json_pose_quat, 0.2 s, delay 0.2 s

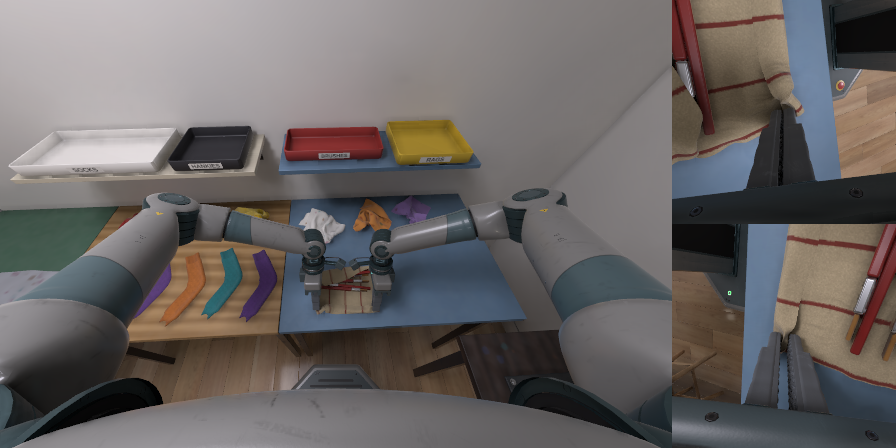R 388 -138 22, -38 0 -93, 93 1 -38, 9. L 390 67 21, -37 0 -93, -93 0 37, 1. Base. Head 0 52. Camera 132 -1 806, 62 0 -79, 0 -100 0
{"right": {"position": [0.388, -0.138, 0.022], "rotation": [0.134, -0.692, -0.696, 0.136], "gripper": 0.009}, "left": {"position": [0.390, 0.067, 0.021], "rotation": [0.134, 0.694, -0.695, -0.134], "gripper": 0.001}, "base": [0.000, 0.000, 0.000], "head": [-0.001, 0.902]}

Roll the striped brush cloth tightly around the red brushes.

{"right": {"position": [0.389, -0.138, 0.021], "rotation": [0.133, -0.692, -0.696, 0.136], "gripper": 0.008}, "left": {"position": [0.391, 0.067, 0.021], "rotation": [0.133, 0.694, -0.695, -0.133], "gripper": 0.016}, "head": [-0.001, 0.901]}
